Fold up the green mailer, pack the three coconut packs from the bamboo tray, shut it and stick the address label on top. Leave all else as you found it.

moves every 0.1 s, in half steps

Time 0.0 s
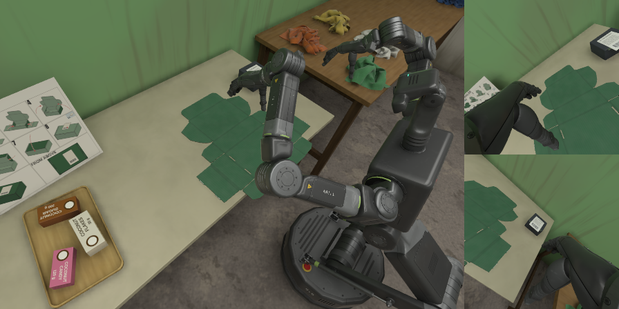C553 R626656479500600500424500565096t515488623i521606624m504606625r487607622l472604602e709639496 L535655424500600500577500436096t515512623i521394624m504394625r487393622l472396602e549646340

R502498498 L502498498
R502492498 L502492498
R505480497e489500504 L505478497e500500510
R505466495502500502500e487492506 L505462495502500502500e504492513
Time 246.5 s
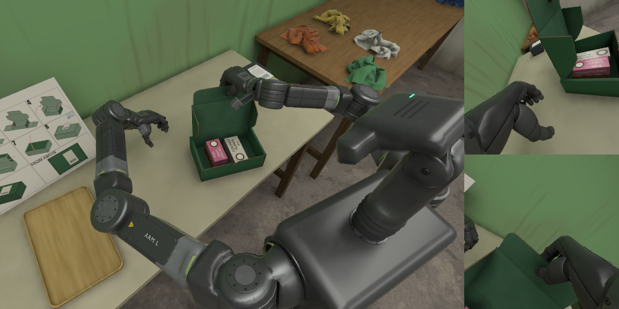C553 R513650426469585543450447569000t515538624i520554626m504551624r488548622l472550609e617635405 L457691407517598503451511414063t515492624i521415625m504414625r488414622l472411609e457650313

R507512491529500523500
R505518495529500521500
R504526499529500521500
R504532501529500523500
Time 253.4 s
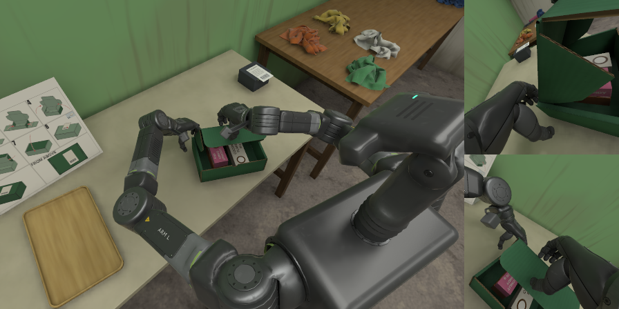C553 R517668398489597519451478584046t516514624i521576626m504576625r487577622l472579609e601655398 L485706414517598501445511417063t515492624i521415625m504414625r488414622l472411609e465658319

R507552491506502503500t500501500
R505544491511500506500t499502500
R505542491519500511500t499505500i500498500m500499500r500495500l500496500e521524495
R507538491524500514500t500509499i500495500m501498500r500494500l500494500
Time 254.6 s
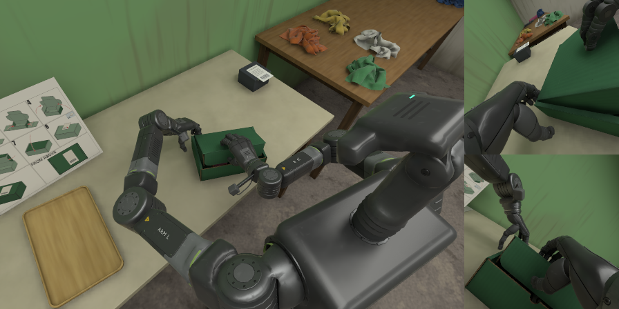C553 R519690393467575557462434565043t515517624i521575626m505574625r487570622l472571609e611672392 L485706415517598501445511417063t515492624i521414625m504414625r488414622l472411609e465658319

R502506500i500498500
Rt500503500m499500500r500501500
Rt500503500r500501500
Rt500503500
R502498502r500499500
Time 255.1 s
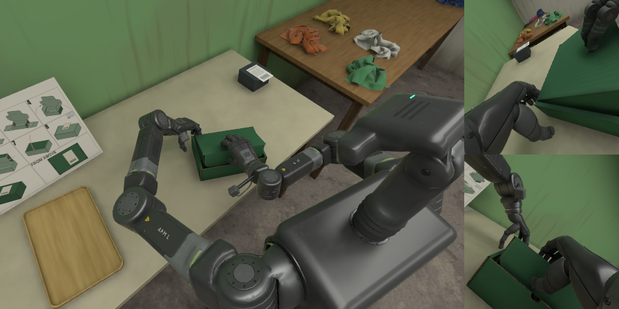C553 R519690393467575557462434565044t515516624i521575626m504574625r487571622l472571609e612672392 L485706415517598501445511417063t515492624i521414625m504414625r488414622l472411609e465658319

Rt500503500i500499500 L502498500
hold
hold
hold
R502496500489500494500t500503500
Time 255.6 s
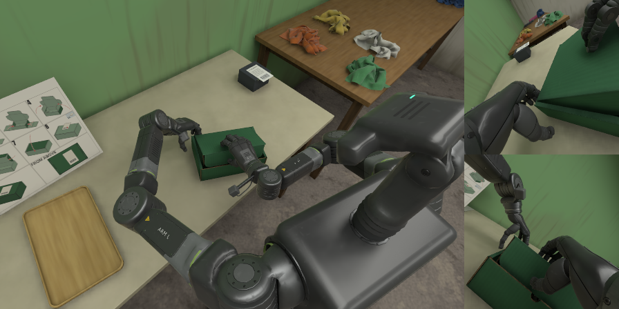C553 R519690393467575557462434565044t516515624i521575626m504574625r487570622l472571609e612672392 L485706415517598501445511417063t515492624i521414625m504414625r488414622l472411609e465658319

R503492496478500487500
R503490492472500484500
R503492490472500484500e487486504
R506502485472500484500e487490504 L502498498
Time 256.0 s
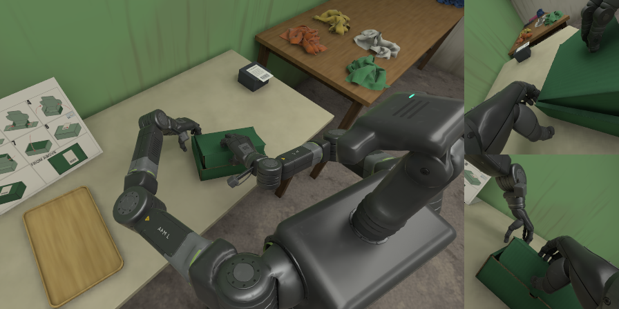C553 R519689391476588542456452576043t516518625i521577626m503575626r487570622l472571609e610670392 L485706415517598501445511417063t515492624i521414625m504414625r488414622l472411609e465658319

R507510483472500484500t499500500i499499500m501501500r500507500l500508500
R504516484476498484500r500507500
R504518488479500489500i500499499
R503522490485500492500i500499499m500499499
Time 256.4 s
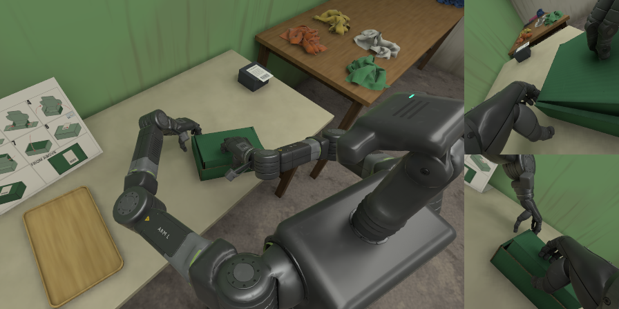C553 R521693388486596525451471583044t515518625i521576626m504578626r487577622l472579609e608671392 L485706415517598501445511417063t515492624i521414625m504414625r488414622l472411609e465658319

R503524492491500495500
R503526492495500495500m500498499
R503524494494500497500m500498500
R503514496m500498500
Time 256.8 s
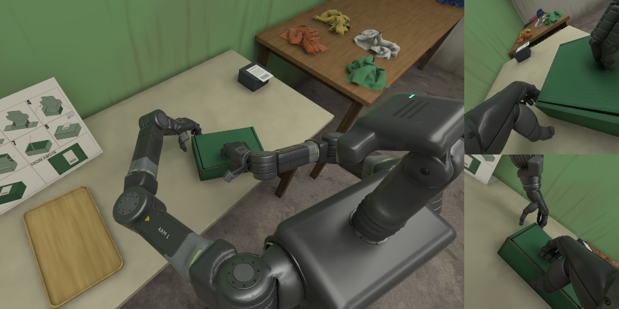C553 R521698386489598519450478584044t515518625i521576625m504577625r487577622l472579609e608673391 L485706415517598501445511417063t515492624i521414625m504414625r488414622l472411609e465658319

R502504498m500498500
Rm500498500
hold
R502496498m500498500 L502496500t500497500i500503500m500503500r500503500l500501500
R502486498m500498500 L497494508t500495500i500505500m500505500r500505500l500503500
